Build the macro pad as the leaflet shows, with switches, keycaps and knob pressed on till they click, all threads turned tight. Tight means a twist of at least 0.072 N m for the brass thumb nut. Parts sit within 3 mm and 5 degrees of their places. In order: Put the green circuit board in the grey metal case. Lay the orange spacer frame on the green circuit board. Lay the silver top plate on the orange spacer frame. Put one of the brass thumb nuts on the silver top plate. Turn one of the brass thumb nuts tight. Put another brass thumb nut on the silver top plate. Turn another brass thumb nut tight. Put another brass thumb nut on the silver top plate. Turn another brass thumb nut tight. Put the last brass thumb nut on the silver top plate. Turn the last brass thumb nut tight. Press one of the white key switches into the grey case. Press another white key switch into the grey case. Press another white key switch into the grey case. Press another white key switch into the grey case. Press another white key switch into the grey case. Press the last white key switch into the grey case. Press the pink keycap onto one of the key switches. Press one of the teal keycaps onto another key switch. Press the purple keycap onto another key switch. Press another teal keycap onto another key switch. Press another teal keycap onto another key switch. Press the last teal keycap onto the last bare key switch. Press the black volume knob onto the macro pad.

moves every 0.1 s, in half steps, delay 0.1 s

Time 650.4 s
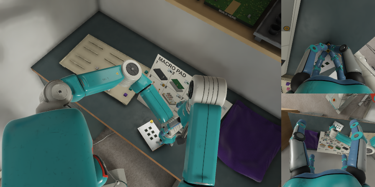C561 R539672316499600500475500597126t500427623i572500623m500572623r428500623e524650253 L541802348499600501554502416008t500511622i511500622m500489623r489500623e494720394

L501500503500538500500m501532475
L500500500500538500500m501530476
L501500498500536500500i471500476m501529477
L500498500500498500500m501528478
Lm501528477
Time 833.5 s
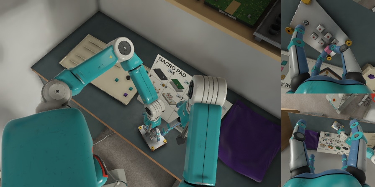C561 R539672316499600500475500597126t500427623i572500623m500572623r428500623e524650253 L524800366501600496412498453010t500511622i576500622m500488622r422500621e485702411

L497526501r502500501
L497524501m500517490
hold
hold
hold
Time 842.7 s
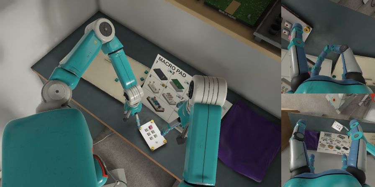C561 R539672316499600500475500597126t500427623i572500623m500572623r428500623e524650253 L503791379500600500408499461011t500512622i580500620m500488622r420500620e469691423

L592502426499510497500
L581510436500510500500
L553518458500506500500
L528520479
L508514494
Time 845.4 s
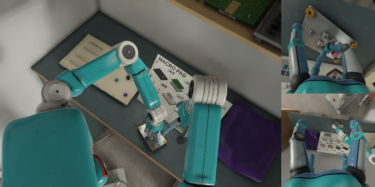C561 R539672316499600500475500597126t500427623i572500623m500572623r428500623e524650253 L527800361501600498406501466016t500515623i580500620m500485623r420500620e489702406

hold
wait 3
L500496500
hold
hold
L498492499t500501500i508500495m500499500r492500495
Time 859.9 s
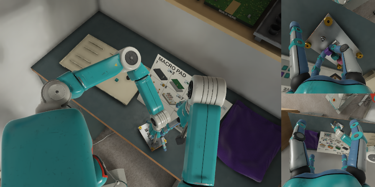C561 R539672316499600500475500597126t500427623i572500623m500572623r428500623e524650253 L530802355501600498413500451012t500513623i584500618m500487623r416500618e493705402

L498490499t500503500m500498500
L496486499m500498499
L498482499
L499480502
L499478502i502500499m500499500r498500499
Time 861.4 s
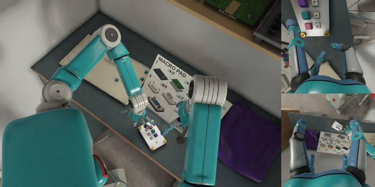C561 R539672316499600500475500597126t500427623i572500623m500572623r428500623e524650253 L503791373500600500480500402020t500517623i589500614m500484623r405500609e469695422

L407498575499398502500e390476536
L415498584499398502500
L428498595499398502500
L442500603499398502500
L464500612497398501500
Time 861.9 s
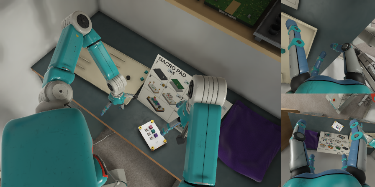C561 R539672316499600500475500597126t500427623i572500623m500572623r428500623e525650253 L478791398499600498575500434020t500517623i589500614m500484623r404500608e435686431

L487500615497398501500
L511500617497400501500
L528502616497398501500
L545502611500398500500e525510502
L553502605500400500500
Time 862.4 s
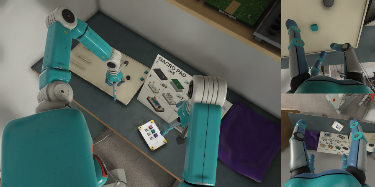C561 R539672316499600500475500597126t500427623i572500623m500572623r428500623e525650253 L478791426501600495599500514020t500517623i589500614m500484623r404500608e429684431

L562500603501404498500
L564502602499414497500
L580502592501448498500
L595504572502482501500
L604504531
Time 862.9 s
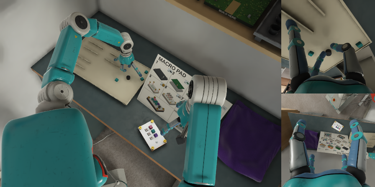C561 R539672316499600500475500597126t500427623i572500623m500572623r428500623e524650253 L498793455505600495560501580020t500517623i589500614m500484623r404500608e448696430

L599502493
L574498477
L545498478501500498500
L519498487
hold
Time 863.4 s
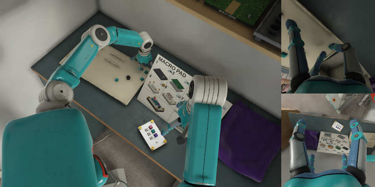C561 R539672316499600500475500597126t500427623i572500623m500572623r428500623e524650253 L518794454505600495560501580020t500517623i589500614m500484623r404500608e461703426

hold
hold
hold
L503504497
L509512492
L510520488
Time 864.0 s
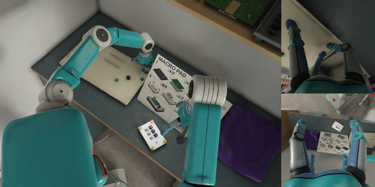C561 R539672316499600500475500597126t500427623i572500623m500572623r428500623e524650253 L519795453505600496560500580020t500517623i589500614m500484623r404500608e461703425

L509524490
L506522494
L501516496
L499508497
hold
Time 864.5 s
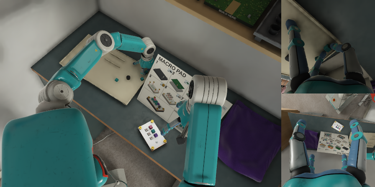C561 R539672316499600500475500597126t500427623i572500623m500572623r428500623e524650253 L521801451505600496560500580020t500517623i589500614m500484623r404500608e464708423

hold
Lt500496500i507500494m500503500
Lm500504500
Lt500495500
Lt500495500m500504500
Lt500499499m500502499
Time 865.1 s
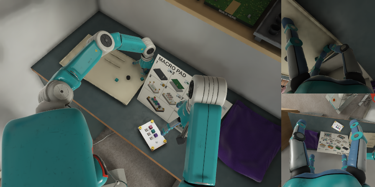C561 R539672316499600500475500597126t500427623i572500623m500572623r428500623e524650253 L521801451505600496560500580014t500513623i593500611m500486623r404500608e465708423

Lt500495497i502500499m500509495r502500502
Lt500491494i498500501m500515491r505500504
Lt500489494i495500504m500515491
L498496499i495500504r505500504
L497488501i495500504m500514493r505500504
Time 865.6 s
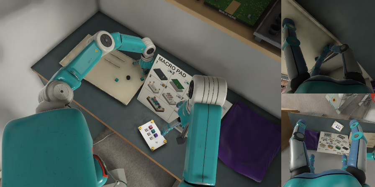C561 R539672316499600500475500597126t500427623i572500623m500572623r428500623e524650253 L521801451505600496560500580010t500512622i590500613m500488622r408500612e464708423

L495478503i494500504r505500504
L487474507i494500504r506500504
L481478513i495500503m500514492r506500504
L481482515i495500503r506500503
L482486511i496500502r505500503
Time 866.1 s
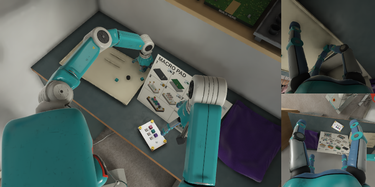C561 R539672316499600500475500597126t500427623i572500623m500572623r428500623e524650253 L518796453505600496560500580010t500512622i583500618m500488622r416500617e462705425

Li496500502r505500503
L496496501i497500502r505500502
Li497500502r503500502
hold
L497494501i499500500r502500501
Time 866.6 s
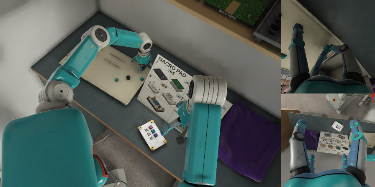C561 R539672316499600500475500597126t500427623i572500623m500572623r428500623e524650253 L516795454505600496560500580010t500512622i579500621m500488622r422500621e460703426

L491484503502506501500i501500499r500500499
L482474509500514500500
L470476516500520500500i499500500r501500500
L456484520500522500500
L447492508500524500500
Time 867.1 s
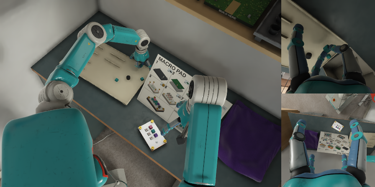C561 R539672316499600500475500597126t500427623i572500623m500572623r428500623e524650253 L512791457505600496568500573010t500512622i578500621m500488622r423500621e456701427

L442496492498528499500i498500501
L429498459498538499500e439458514
L415498431500546500500e429446511
L417496417500548500500
L432496418498546499500
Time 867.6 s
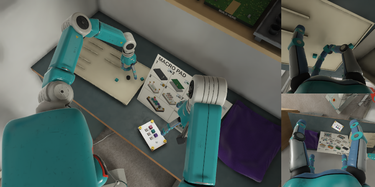C561 R539672316499600500475500597126t500427623i572500623m500572623r428500623e524650253 L493791448503600495588500547010t500512622i575500622m500488622r424500622e442692431

L444498424498540499500
L452498426498536499500
L458498415498540499500
L465498399500546500500
L485498382500552500500
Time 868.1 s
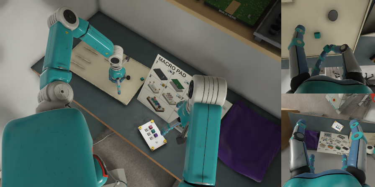C561 R539672316499600500475500597126t500427623i572500623m500572623r428500623e524650253 L480791426502600493600499510010t500512622i575500622m500488622r424500622e430684431

L507498372497556501500
L538498374498558499500e563532501
L560498383500558500500e592538495
L579498391500558500500e612544485
L590498401498558499500e615542475
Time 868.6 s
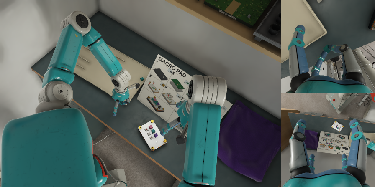C561 R539672316499600500475500597126t500427623i572500623m500572623r428500623e524650253 L488791393498600493591499458010t500512622i575500622m500488622r424500622e442690431

L595498404498558499500e621538461
L595498406500556500500
L591502411500554500500
L579510422500548500500
L552518447500528500500
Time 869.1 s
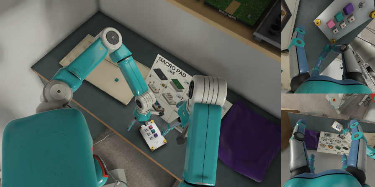C561 R539672316499600500475500597126t500427623i572500623m500572623r428500623e524650253 L513792368494600495557499418010t500512622i575500622m500488622r424500622e473699420

L526522472498510499500
L507514490
hold
L500498500
hold
hold
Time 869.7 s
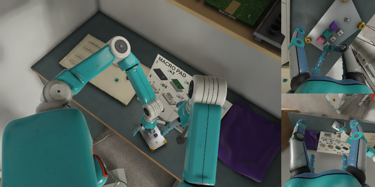C561 R539672316499600500475500597126t500427623i572500623m500572623r428500623e524650253 L518796363494600495550499414010t500512622i575500622m500488622r424500622e482704413

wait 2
L498506499502500501500
L497516501
L497518501
L498512499
L498506499
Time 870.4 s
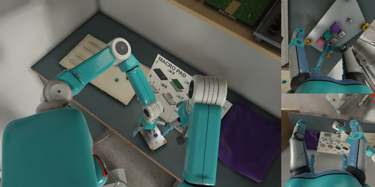C561 R539672316499600500475500597126t500427623i572500623m500572623r428500623e524650253 L518799363494600496550499414010t500512622i575500622m500488622r424500622e482706412

hold
hold
L500506500t500489494m500515491
L500514500t500488493m500517490
L498520499
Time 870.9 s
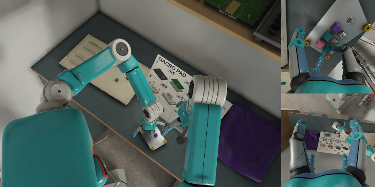C561 R539672316499600500475500597126t500427623i572500623m500572623r428500623e524650253 L518800363494600496550499414010t500512622i575500622m500488622r424500622e482707412

L497526501
hold
hold
L497512501
hold
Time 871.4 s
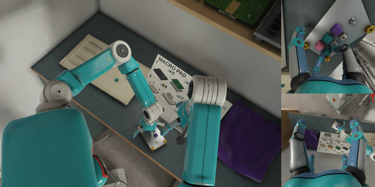C561 R539672316499600500475500597126t500427623i572500623m500572623r428500623e524650253 L519802363494600495550499414011t500511621i575500622m500486622r424500622e483709412

Lt500492496m500515493
L497506501t500497499m500505498
L497500501t500501500m500499500
L497496501t500501500m500499500
L497490501t500501500
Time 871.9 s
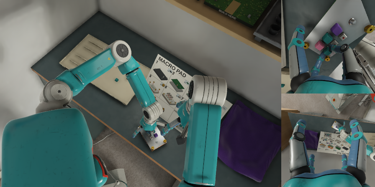C561 R539672316499600500475500597126t500427623i572500623m500572623r428500623e524650253 L519802363494600495550499414014t500512622i575500622m500485622r424500622e483709412

L497484501
L498482499
L498480499
L500478500t500499499
L500472500t500501500i507500497r493500497
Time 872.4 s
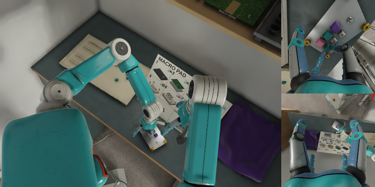C561 R539672316499600500475500597126t500427623i572500623m500572623r428500623e524650253 L518798363494600496550499414015t500513622i575500622m500485622r424500622e482707412

L493468502500498500500t500503501i513500493m500499501r487500493
L471468518500490500500i516500490m500498501r486500492
L447472536500476500500t500503501i513500491r487500491
L418480554500462500500e427468550
L400490565500450500500i505500495r495500496
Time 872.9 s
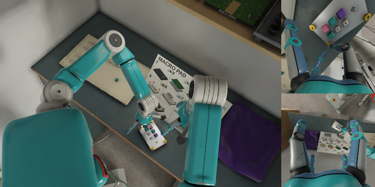C561 R539672316499600500475500597126t500427623i572500623m500572623r428500623e524650253 L511791368494600495560499420019t500516623i592500612m500484623r408500613e476701418

L392496571500444500500i503500497r497500497
L391496572500444500500i502500498
L396496576500444500500i503500497r498500498
L406496584500444500500r498500498
L423498597499444502500r498500498
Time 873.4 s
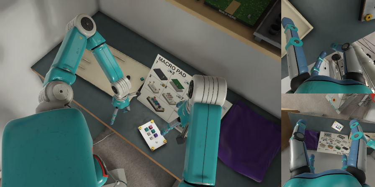C561 R539672316499600500475500597126t500427623i572500623m500572623r428500623e524650253 L483791388498600492592499460020t500517623i593500611m500483623r407500611e446692430

L442500610499444502500
L468502620500444500500
L497502623500446500500r498500498
L526502624500444500500
L545502617502444501500r498500498e527508502
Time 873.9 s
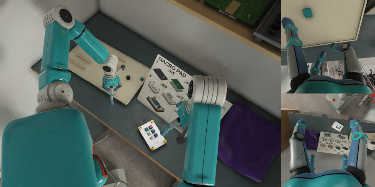C561 R539672316499600500475500597126t500427623i572500623m500572623r428500623e524650253 L474791419501600491599500512020t500517623i593500611m500483623r408500612e427683431

L560502609502444501500r498500498e545520504
L572502605500448500500r498500498e551534504
L585504583500464500500
L598504556500484500500r496500497
L606502517
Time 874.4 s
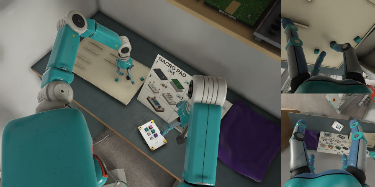C561 R539672317499600500475500597126t500427623i572500623m500572623r428500623e524650253 L493793445504600492586500551020t500517623i593500611m500483623r410500614e438690431

L599502485
L573500475r497500497
L540498479r497500497
L516496488r497500497
L504498495
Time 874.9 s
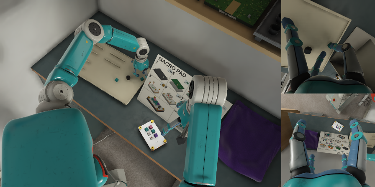C561 R539672316499600500475500597126t500427623i572500623m500572623r428500623e524650253 L513794442504600492586500552020t500517623i593500611m500483623r407500611e454698428

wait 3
L497496501
hold
hold
L497496501
hold
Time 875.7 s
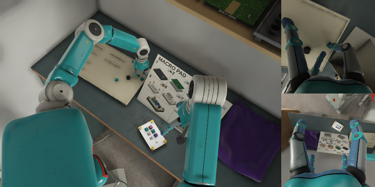C561 R539672316499600500475500597126t500427623i572500623m500572623r428500623e524650253 L513794442504600492586500552020t500517623i593500611m500483623r407500611e454698428

L498496499
hold
hold
L502504494500498500500
L506514489
L505522485500498500500
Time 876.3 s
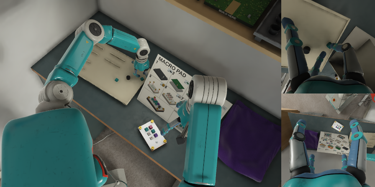C561 R539672316499600500475500597126t500427623i572500623m500572623r428500623e524650253 L513794442504600492585500552020t500517623i593500611m500483623r407500611e454698428

L504524487
L502522492500498500500
L501516496
L499508497
hold
